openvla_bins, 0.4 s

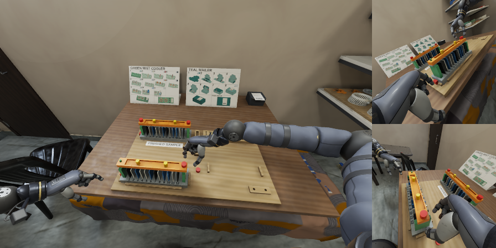R 18 148 566, -31 88 36, -72 -46 52, 25, tips 15 19 124, 15 74 126, 6 44 74, -10 40 66, -21 40 59. L -379 260 547, 42 61 67, -52 77 -38, 47, tips 15 -4 124, 15 -88 126, 6 -43 74, -10 -40 66, -22 -39 59. Base. Head -10 41. Camera 1438, 0 -75 -66

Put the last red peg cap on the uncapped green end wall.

156 156 176 128 128 128 65 128 128 128 128 128 128 128 128 128 128 128 128 128 128 128 128 128 128 128 128 128 124 128 128 128 128 128 128 128 128 128 128 128 128 128 128 128 128 128 128 128 128
